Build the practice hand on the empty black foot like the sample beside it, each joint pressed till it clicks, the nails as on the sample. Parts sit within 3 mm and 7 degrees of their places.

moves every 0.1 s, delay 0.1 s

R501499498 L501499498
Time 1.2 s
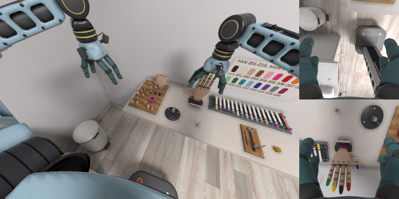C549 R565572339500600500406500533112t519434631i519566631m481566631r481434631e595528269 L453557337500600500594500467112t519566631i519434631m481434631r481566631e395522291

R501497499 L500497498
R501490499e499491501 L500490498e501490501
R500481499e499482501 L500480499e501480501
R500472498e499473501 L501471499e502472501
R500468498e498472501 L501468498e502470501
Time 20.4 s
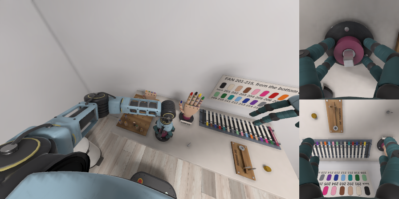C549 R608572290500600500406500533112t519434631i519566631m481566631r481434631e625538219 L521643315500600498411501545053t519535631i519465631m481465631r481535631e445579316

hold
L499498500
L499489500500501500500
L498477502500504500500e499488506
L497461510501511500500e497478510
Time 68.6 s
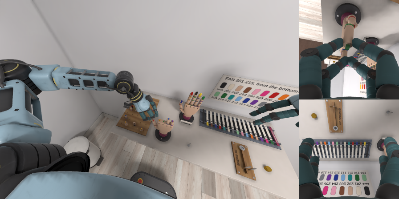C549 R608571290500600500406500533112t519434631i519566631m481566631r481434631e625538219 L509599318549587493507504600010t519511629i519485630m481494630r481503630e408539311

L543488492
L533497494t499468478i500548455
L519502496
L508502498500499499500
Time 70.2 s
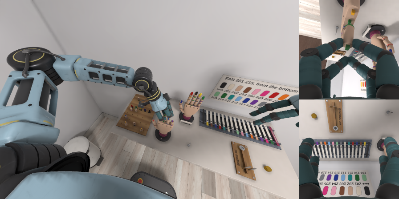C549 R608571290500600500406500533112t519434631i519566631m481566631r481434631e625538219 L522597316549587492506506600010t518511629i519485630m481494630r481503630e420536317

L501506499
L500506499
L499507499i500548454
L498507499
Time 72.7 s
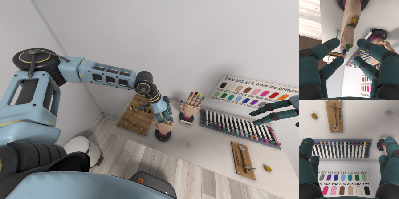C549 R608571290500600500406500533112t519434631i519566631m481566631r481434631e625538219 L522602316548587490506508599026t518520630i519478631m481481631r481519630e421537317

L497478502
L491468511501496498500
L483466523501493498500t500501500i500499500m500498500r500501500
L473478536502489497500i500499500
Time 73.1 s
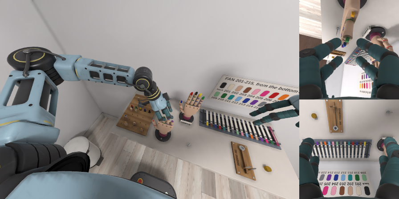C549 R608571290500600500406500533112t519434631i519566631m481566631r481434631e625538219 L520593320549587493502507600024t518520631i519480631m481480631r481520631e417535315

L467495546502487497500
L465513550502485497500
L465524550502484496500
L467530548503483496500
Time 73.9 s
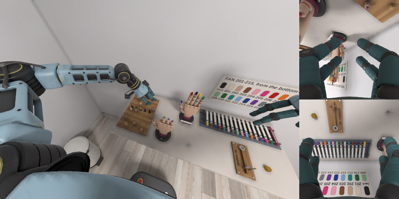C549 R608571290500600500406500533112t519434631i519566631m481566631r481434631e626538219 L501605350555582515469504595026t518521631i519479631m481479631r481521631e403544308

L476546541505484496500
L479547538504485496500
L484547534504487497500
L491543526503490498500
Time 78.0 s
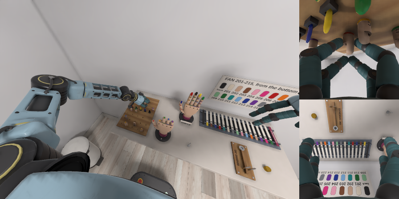C549 R608572290500600500406500533112t519434631i519566631m481566631r481434631e626538219 L495641372554577535445500584015t518515631i519484631m481493632r481506632e413557314

Lt500478489i500532482m500530479r500469478
Lt500475486i500537476m500535472r500464471
Li500537476r500464471
Lt500476486i500538475m500535472r500464470
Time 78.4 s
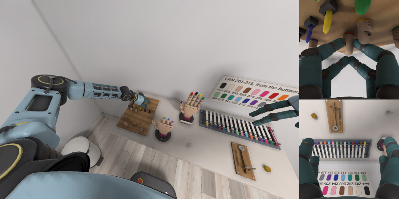C549 R608572290500600500406500533112t519434631i519566631m481566631r481434631e626538219 L495641372554577535445500584010t518512629i519486630m481495630r481504631e413557314

Lt500475486i500538474m500535471r500463469
Li500539473m500536470r500463468
Li500540472m500536469r500462467
Lt501474485i500540471m500537468
Lr500461466
L500496499500501500500
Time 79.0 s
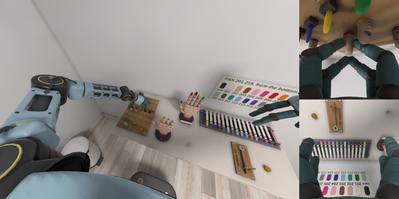C549 R608572290500600500406500533112t519434631i519566631m481566631r481434631e626538219 L495641372554577535445500584010t519512629i519486630m481495630r481504631e413557314

L500488498500502500500
L499477496500506500500
L499466492499512501500
L500462484498517501500
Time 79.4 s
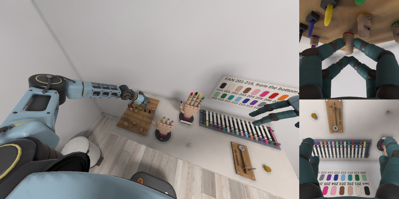C549 R608572290500600500406500533112t519434631i519566631m481566631r481434631e625538219 L494637372555577533449500586010t519512629i519486630m481495630r481504631e411555313

L500466476498521500500
L500476468498523500500
L500486465498523500500t499474485i500541470
L500495464498523500500
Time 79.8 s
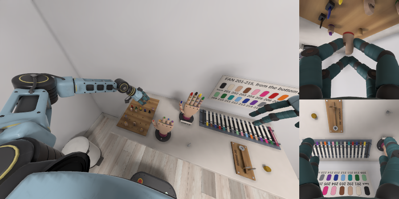C549 R608572290500600500406500533112t519434631i519566631m481566631r481434631e626538219 L495626362560578516472502596010t519512629i519486630m481495630r481504631e406553310

L500502464498523500500
L500507464498523500500
L499511463497523500500
L499514463498522500500
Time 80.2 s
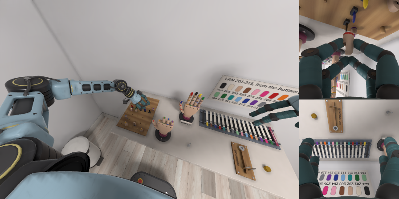C549 R608572290500600500406500533112t519434631i519566631m481566631r481434631e626538219 L495628350562578498498504600010t518512629i519486630m481495630r481504631e404555308

L499519462498522500500
L499522465498520499500
L499524471498516499500
L499520480499510500500
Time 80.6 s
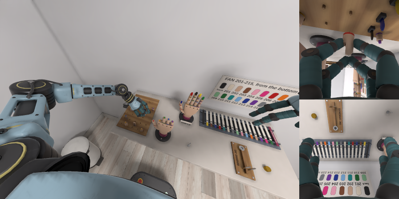C549 R608572290500600500406500533112t519434631i519566631m481566631r481434631e626538219 L495634340561578484519506598010t518512629i519486630m481495630r481504631e405559308

L499513488
hold
hold
hold
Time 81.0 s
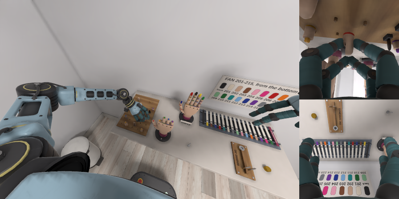C549 R608572290500600500406500533112t519434631i519566631m481566631r481434631e626538219 L494638336559578479525506597010t518512629i519486630m481495630r481504631e405560308

hold
L500503500500502500500
L501506501500503501500
L501508501
L500507500
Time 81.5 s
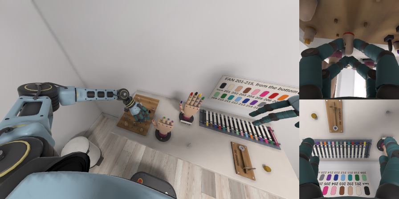C549 R608572290500600500406500533112t519434631i519566631m481566631r481434631e626538219 L495640336558578478528507596010t518512629i519486630m481495630r481504631e407561309

L499505499
L499503499t500480490i500533479m500530477r500468476
Lt500493497i500513495m500512494r500488494
Lt500501500i500499500m500499500r500501500
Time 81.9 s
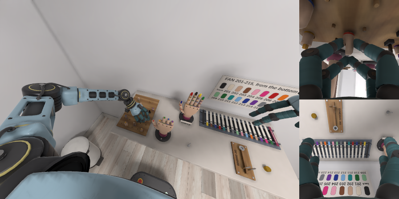C549 R608572290500600500406500533112t519434631i519566631m481566631r481434631e626538219 L495641336558578478528507596011t518513630i519486630m481494631r481504631e407562309

Lt500503500i500497500m500497500r500503500
Lt500504500i500495500m500496500r500505500
Lt500509501i500492500m500488500r500514500
Lm500488500
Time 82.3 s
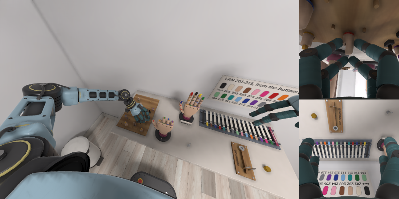C549 R608572290500600500406500533112t519434631i519566631m481566631r481434631e626538219 L495641336558578478528507596021t518518630i519480631m481489631r481510631e407562309

Lt500503501i500499500
Lr500505500
hold
Lm500499500
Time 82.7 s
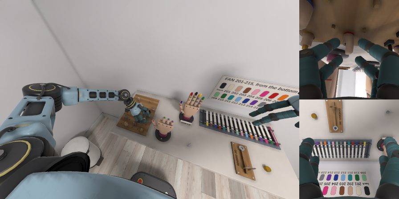C549 R608572290500600500406500533112t519434631i519566631m481566631r481434631e626538219 L495641336558578478528507596026t518521631i519479631m481479631r481521631e407562309

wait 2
L499491499
L498483499500500498500
L493475500501499494500
L489474500502499491500
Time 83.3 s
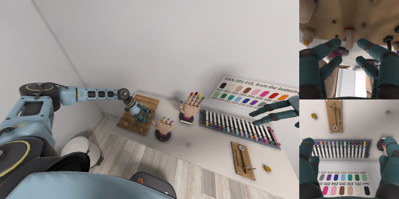C549 R608572290500600500406500533112t519434631i519566631m481566631r481434631e625538219 L494637336560577478528506596026t518521631i519479631m481479631r481521631e405560308

L486481501503498490500
L488490500502499491500
L492496500501499494500
L496499500
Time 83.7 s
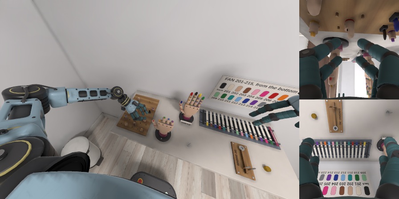C549 R608572290500600500406500533112t519434631i519566631m481566631r481434631e626538219 L490632337567571481526501596026t518521631i519479631m481479631r481521631e400560304

hold
L500500499500500499500
hold
hold
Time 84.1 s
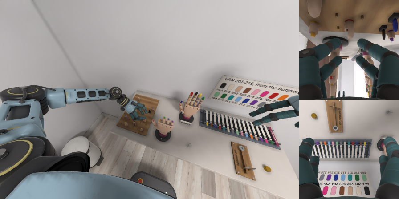C549 R608572290500600500406500533112t519434631i519566631m481566631r481434631e626538219 L490632337568570481526500597026t518521631i519479631m481479631r481521631e399560303

hold
L502506498
L505513498
L507518497501499500500e509504508
L508519497e510506508
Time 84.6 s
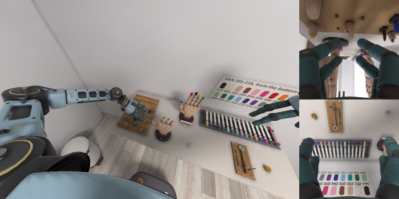C549 R608572290500600500406500533112t519434631i519566631m481566631r481434631e626538219 L492635336569570481526500597026t518521631i519479631m481479631r481521631e401561304

L507517497
L505513497
L503508498
hold
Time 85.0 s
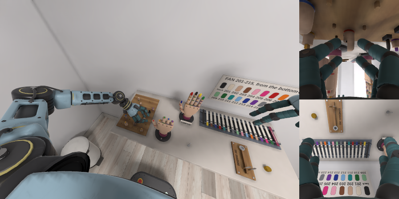C549 R608571290500600500406500533112t519434631i519566631m481566631r481434631e626538219 L493640336569571482525500597026t518521631i519479631m481479631r481521631e403562306

hold
L500500499t501495500i500504500m500505500r500494500
hold
Lt500495500
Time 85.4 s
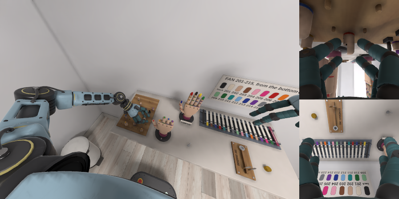C549 R608571290500600500406500533112t519434631i519566631m481566631r481434631e626538219 L494640336569571482525500597020t519518631i519482631m481482631r481517631e403563306

Lt500495500i500504501m500505500r500494500
Lt500495500i500504501m500505500r500494500
Lt500497500i500501500r500494500
Lt500501500i500499500m500505500r500494500
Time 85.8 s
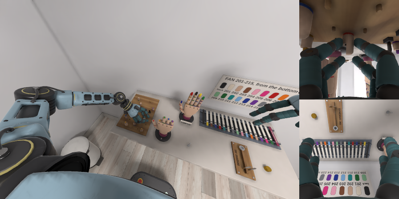C549 R608571290500600500406500533112t519434631i519566631m481566631r481434631e626538219 L494640336569571482525500597014t519514632i519483632m481487631r481511631e403563306

Lm500505500r500494499
Lm500505500
Lm500505500r500497500
Lt500498499i500502499m500501500r500499500
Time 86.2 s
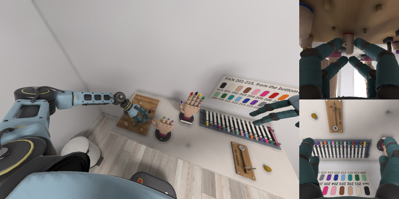C549 R608571290500600500406500533112t519434631i519566631m481566631r481434631e626538219 L494640336569571482525500597017t519515631i519482632m481492631r481506631e403563306

Lt500487495i500520492m500517491r500483491
Lt500476488i500535480m500531478r500468477
Lt500474486i500538475m500535473r500465472
hold
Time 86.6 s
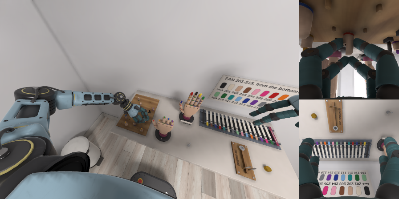C549 R608571290500600500406500533112t519434631i519566631m481566631r481434631e626538219 L494640336569571482525500597010t519512630i519486631m481494630r481504630e403563306

Lt500481490i500531482m500528481r500472480
Lt500487494i500522489m500520488r500480488
Lt500488495i500521490m500519489r500481489
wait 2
L500488499t500484493i500526487m500524486r500476485
L500475498499500500500t500483492i500527486m500525485r500475484
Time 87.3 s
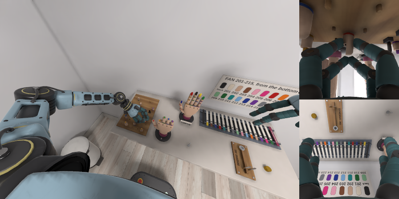C549 R608571290500600500406500533112t519434631i519566631m481566631r481434631e626538219 L494640336569571482525500597010t519512630i519486631m481494630r481504630e403562306

L503457496498501501500m500525484
L507444492
L514438486497501501500t500479489i500532481m500530479r500470479
L519439479497501501500t500475486i500537476m500534474r500466473
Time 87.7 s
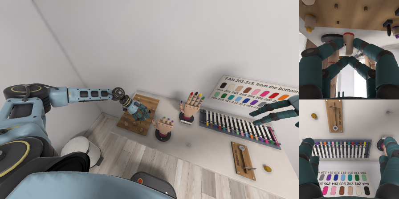C549 R608571290500600500406500533112t519434631i519566631m481566631r481434631e626538219 L496624334568571481526502597010t519512630i519486631m481494630r481504630e400556304

L525446472496501501500t500472483i500541470m500538468r500462467
L529456468t500470480i500544464m500541462r500460461
L527473470497502500500t500467477i500547458m500543456r500457455
L522489475t500466476i500548455m500544453r500456452e509494509
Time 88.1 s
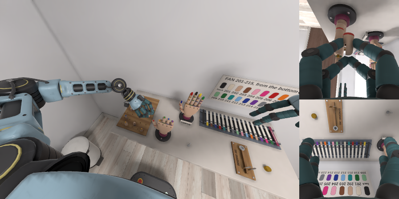C549 R608571290500600500406500533112t519434631i519566631m481566631r481434631e626538219 L503609326567571478526505596009t518511629i519486631m481494630r481503630e400552305

L514499484t500470480i500546461m500542459r500459459
Lt500474484i500542469m500538467r500463467
Lt500479488i500535477m500532476r500468475
Lt500484492i500528484m500526483r500475483
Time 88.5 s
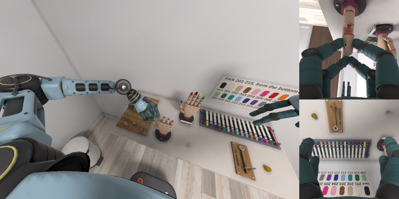C549 R608571290500600500406500533112t519434631i519566631m481566631r481434631e625538219 L508608321567571476528506596009t518511630i519486631m481494630r481503630e402551307

Lt500484493i500528485m500525484r500476484
hold
L500501499501499504500
L502504498502498510500
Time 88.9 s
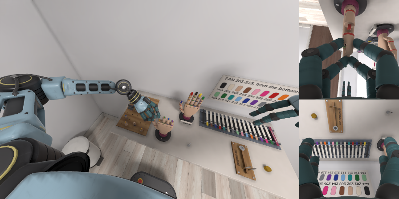C549 R608571290500600500406500533112t519434631i519566631m481566631r481434631e626538219 L508608321565572477527507596010t518512630i519486631m481494630r481504630e402551307

L503505498502498512500
L502506499
L501506500
L499507500
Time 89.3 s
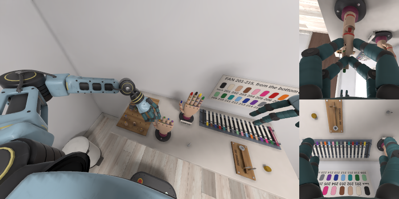C549 R608571290500600500406500533112t519434631i519566631m481566631r481434631e625538219 L509610320559578479525508597010t518512630i519486631m481494630r481504630e405549310

L499508499
L499508499
L500509498t500480489i500533480m500530479r500470478
L500511499t501476487i500537475m500534474r500466473
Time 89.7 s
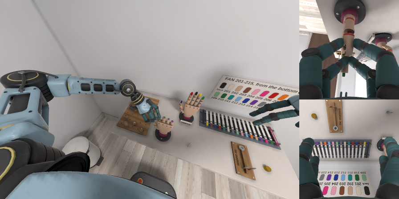C549 R608571290500600500406500533112t519434631i519566631m481566631r481434631e626538219 L509612321559578479525507597010t518512630i519486630m481494630r481504630e406550311

L500511499t501473484i500541469m500538468r500463467
L500510499500500500500t501470480i500544464m500541462r500460461
Lt500468477i500547458m500543456r500457455
Lt500467476i500548455m500544453r500456452
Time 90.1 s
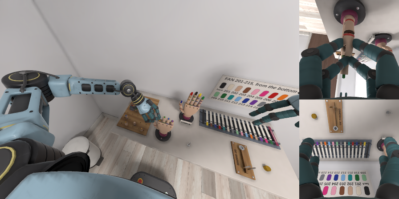C549 R608572291500600500406500533112t519434631i519566631m481566631r481434631e626538220 L509613321559578479525507597008t518511629i519486630m481495630r481503630e406550311

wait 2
L501510499
hold
L501511499
hold
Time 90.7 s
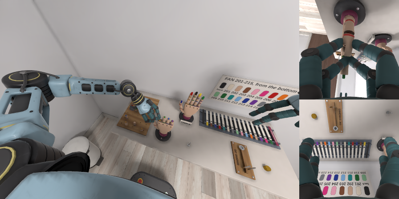C549 R608571291500600500406500533112t519434631i519566631m481566631r481434631e626538220 L509613322558578479525507597008t517510628i519486630m481495630r481503630e407550311

hold
L501512499
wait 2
L501513499
L501514499
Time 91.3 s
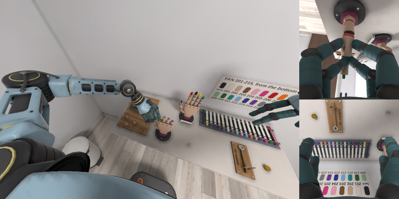C549 R608571291500600500406500533112t519434631i519566631m481566631r481434631e626538220 L509613322559578479525507597008t517510628i519485630m481495630r481503630e407550311

hold
hold
L501511499
L501508499
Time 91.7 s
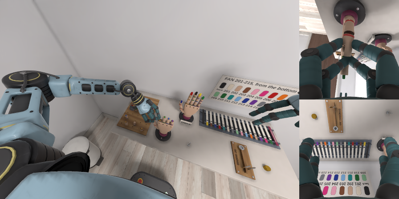C549 R609571291500600500406500533112t519434631i519566631m481566631r481434631e626538220 L509613322559578479525507597008t517510628i519485630m481495630r481503630e407550311

L501505499
L501503499
hold
hold
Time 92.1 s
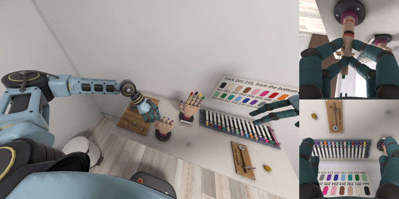C549 R608571291500600500406500533112t519434631i519566631m481566631r481434631e626538220 L509613321558579479525507597008t517510628i519485630m481495630r481503630e406550311

hold
L499500499500500500500
hold
hold
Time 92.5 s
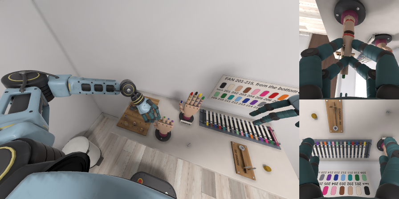C549 R608571291500600500406500533112t519434631i519566631m481566631r481434631e626538219 L509612321558579479525508597008t517510628i519485630m481495630r481503630e406550310

hold
L499499499
L499500499500500500500
Lm500543453r500457452
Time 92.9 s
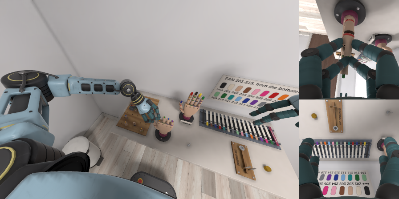C549 R608571290500600500406500533112t519434631i519566631m481566631r481434631e625538219 L509612321558579479525508597008t518510628i519485630m481495630r481503630e406550310

Lm500542453r500458452
Lt501469479i500548458m500541457r500459455
Lt501484492i500528485m500523484r500477483
Lt500501500i500499500m500496500r500504500
L499500499t500502500i500498500m500494500r500507500
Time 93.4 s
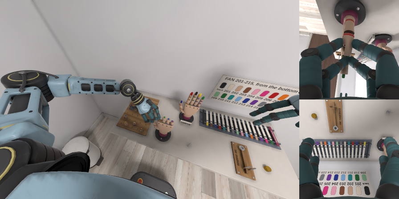C549 R608571290500600500406500533112t519434631i519566631m481566631r481434631e625538219 L509612321558579479525508597012t518512629i519484631m481492630r481505630e406550310

Lt500504500i500496500m500492500r500509501
Lt500508501i500493500m500485501r500517501
Lt500511502i500493500
Lt501506502i500497500m500491501
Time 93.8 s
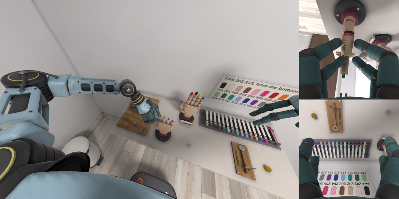C549 R608571290500600500406500533112t519434631i519566631m481566631r481434631e625538219 L509612321558579479525508597025t518519630i519478631m481481630r481519631e406550310

Lt501501501i500501500
Lm500499500r500501500
Lt500499500
Lm500501500
Lr500499500
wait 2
L500494499500500499500m500501500r500499500
